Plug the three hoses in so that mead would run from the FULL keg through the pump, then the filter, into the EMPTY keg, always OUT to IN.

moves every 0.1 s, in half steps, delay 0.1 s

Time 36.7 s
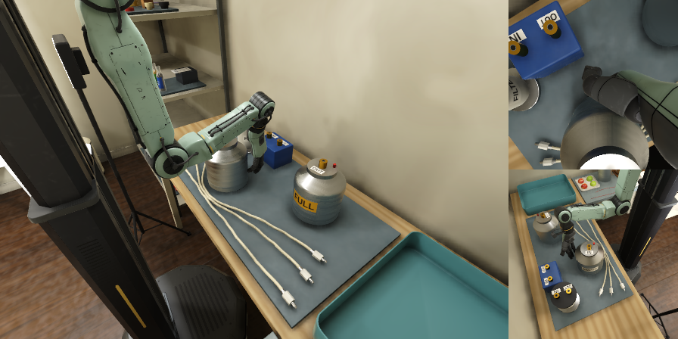C538 R489641468436555553551583476027t568606585i530644641m505663639r483638642e437600394

R561460512524524503500
R577450515523520498500
R584448517519514496500
R589450512513506494500
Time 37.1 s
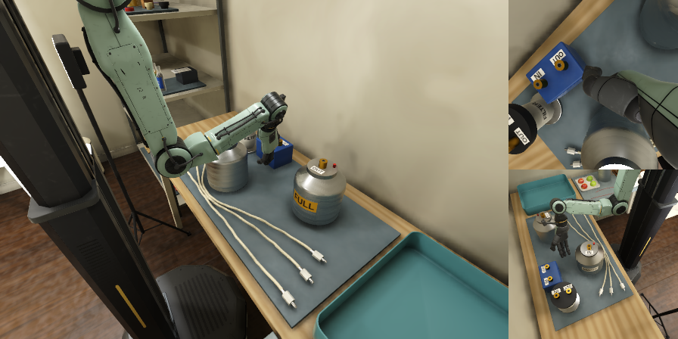C538 R502632471444546569548586482027t567606585i530644641m505663639r483638642e441599395

R595456507510500492500
R600466497508496491500
R603478486504492491500
R605490476502488490500
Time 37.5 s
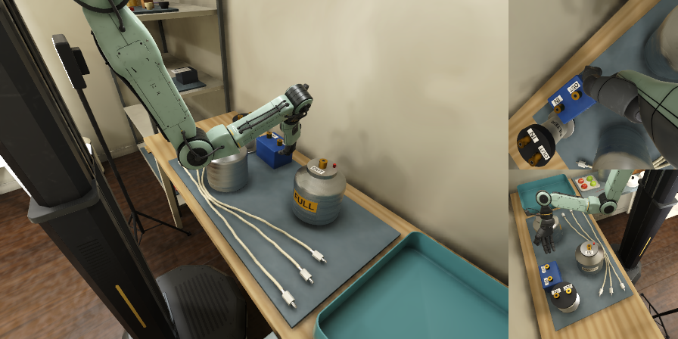C538 R524623471446543572553584489027t567606585i530644641m505663639r483638642e456596400

R602502469500488492500
R599510463500486492500
R596516458498484491500
R592518455496484491500
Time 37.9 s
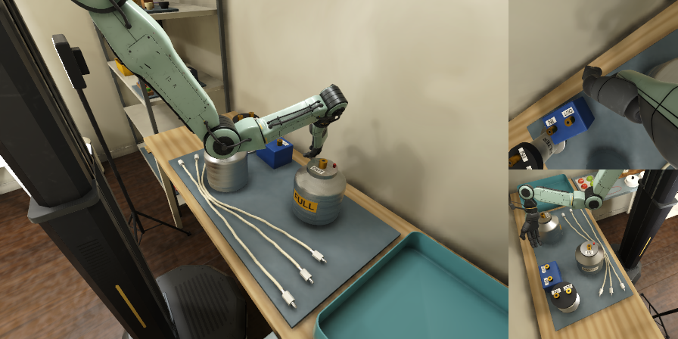C538 R546624463440546566558581496027t567606585i530644641m505663639r483638642e475589402

R587520454496486491500
R577520452496486491500
R568522444495486493500
R561522437495486493500
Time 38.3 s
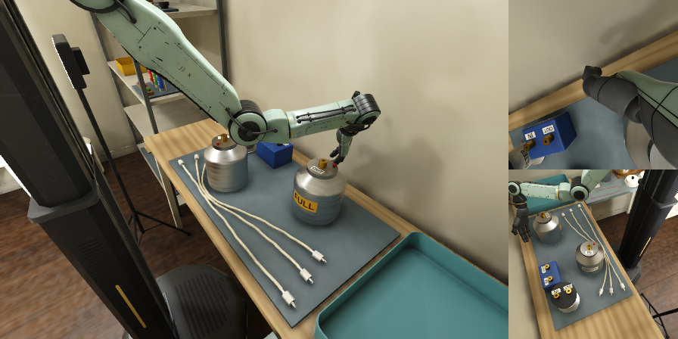C538 R566629451434550556562578503027t567606585i530644641m505663639r483638642e498575400

R548524422493486493500
R530526410493486493500
R509526402495486493500
R491524400495486493500
